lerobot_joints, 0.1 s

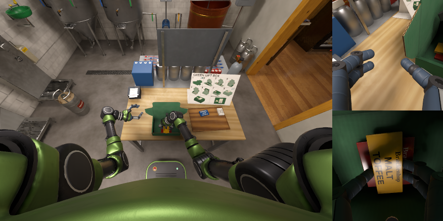R joints -22 3 81 39 -72 103, 448 -2 32, 0 0 -100, 0 -100 0, 49, tips 0 -33 145, 12 33 146, -12 33 146. L joints 25 5 84 55 -110 -14, 548 214 173, 65 -64 -41, -76 -55 -34, 46, tips 0 32 146, 12 -31 147, -12 -31 146. Torso joints 758. Base. Camera 100 1 947, 50 0 -87, -1 -100 0
{"right_j1.pos": -21.9, "right_j2.pos": 3.2, "right_j3.pos": 81.0, "right_j4.pos": 39.0, "right_j5.pos": -71.7, "right_j6.pos": 103.3, "right_grip.pos": 39, "right_thumb_x.pos": 0.0, "right_thumb_y.pos": -32.6, "right_thumb_z.pos": 145.1, "right_index_x.pos": 11.5, "right_index_y.pos": 33.1, "right_index_z.pos": 146.4, "right_middle_x.pos": -11.5, "right_middle_y.pos": 33.4, "right_middle_z.pos": 146.4, "left_j1.pos": 24.9, "left_j2.pos": 5.1, "left_j3.pos": 84.4, "left_j4.pos": 55.2, "left_j5.pos": -110.1, "left_j6.pos": -13.7, "left_grip.pos": 36, "left_thumb_x.pos": 0.0, "left_thumb_y.pos": 32.0, "left_thumb_z.pos": 145.6, "left_index_x.pos": 11.5, "left_index_y.pos": -30.8, "left_index_z.pos": 146.7, "left_middle_x.pos": -11.5, "left_middle_y.pos": -31.0, "left_middle_z.pos": 146.3, "t1.pos": 758.1, "forward.pos": 0.0, "left.pos": 0.0, "turn_left.pos": 0.0}

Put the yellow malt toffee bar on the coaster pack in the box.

{"right_j1.pos": -21.8, "right_j2.pos": 3.2, "right_j3.pos": 80.9, "right_j4.pos": 39.1, "right_j5.pos": -71.6, "right_j6.pos": 103.1, "right_grip.pos": 47, "right_thumb_x.pos": 0.0, "right_thumb_y.pos": -40.5, "right_thumb_z.pos": 145.1, "right_index_x.pos": 11.5, "right_index_y.pos": 42.1, "right_index_z.pos": 146.4, "right_middle_x.pos": -11.5, "right_middle_y.pos": 41.9, "right_middle_z.pos": 146.4, "left_j1.pos": 24.9, "left_j2.pos": 5.1, "left_j3.pos": 84.4, "left_j4.pos": 55.2, "left_j5.pos": -110.1, "left_j6.pos": -13.7, "left_grip.pos": 36, "left_thumb_x.pos": 0.0, "left_thumb_y.pos": 31.8, "left_thumb_z.pos": 145.6, "left_index_x.pos": 11.5, "left_index_y.pos": -31.1, "left_index_z.pos": 146.1, "left_middle_x.pos": -11.5, "left_middle_y.pos": -31.6, "left_middle_z.pos": 146.4, "t1.pos": 758.1, "forward.pos": 0.1, "left.pos": -0.1, "turn_left.pos": 0.0}
